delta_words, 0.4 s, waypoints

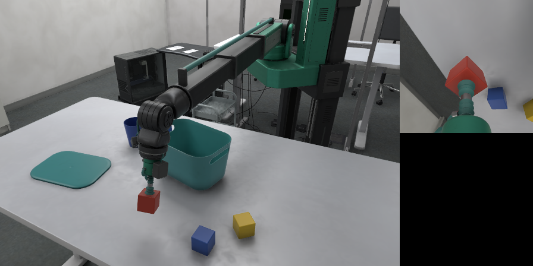R -134 479 568, -13 96 -25, 62 28 73, 0. Camera 1421, -1 48 88, 100 2 0

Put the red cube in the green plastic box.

R right 33 up 92 away 112 tipnear 14 cw 14 tipleft 1
